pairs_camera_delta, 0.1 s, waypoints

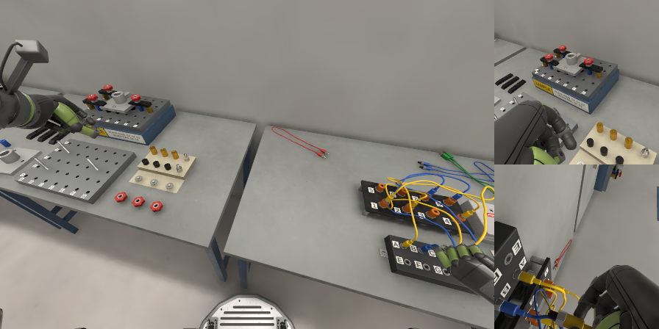R 505 208 459, 45 -32 84, -87 -39 31, 2, tips 18 34 106, 18 57 108, 6 45 62, -10 43 56, -22 42 51. L -360 -86 456, 35 37 86, 64 57 -51, 11, tips 17 -28 106, 17 -65 108, 6 -43 74, -10 -40 66, -21 -39 59. Base. Head 0 48. Camera 620, 0 -67 -74

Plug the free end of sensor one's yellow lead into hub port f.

R: position x=+2 y=+12 z=+13 rotation rx=-0.9 ry=-0.6 rz=+1.4 grip=-2 thumb thumb_x=+0 thumb_y=+8 thumb_z=-3 index index_x=+1 index_y=-7 index_z=-3 middle middle_x=+0 middle_y=+0 middle_z=+1 ring ring_x=+0 ring_y=+0 ring_z=+0 little little_x=+0 little_y=+0 little_z=+0 | L: position x=+0 y=+0 z=+1 rotation rx=-0.1 ry=+0.0 rz=+0.0 grip=+1 thumb thumb_x=+0 thumb_y=+1 thumb_z=+0 index index_x=+0 index_y=+0 index_z=+0 middle middle_x=+0 middle_y=+0 middle_z=+0 ring ring_x=+0 ring_y=+0 ring_z=-1 little little_x=+0 little_y=+0 little_z=+0 | base forward=+0 left=+0 turn_left=+0.1 | head pan=-0.8 tilt=-0.7
